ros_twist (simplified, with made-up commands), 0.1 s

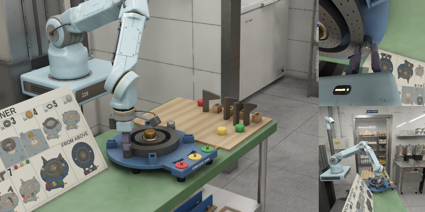R 582 -269 78, 0 0 -100, 57 -82 0, 24. Base. Camera 1540 -1277 746, -59 72 -37, 78 62 -4

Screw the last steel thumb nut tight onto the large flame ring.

twist: {linear: {x: -0.023, y: -0.005, z: 0.000}, angular: {x: 0.00, y: -0.02, z: -1.96}}
gripper: {position: 0.000}
cmd_vel: {linear: {x: 0.000, y: 0.000}, angular: {z: 0.00}}
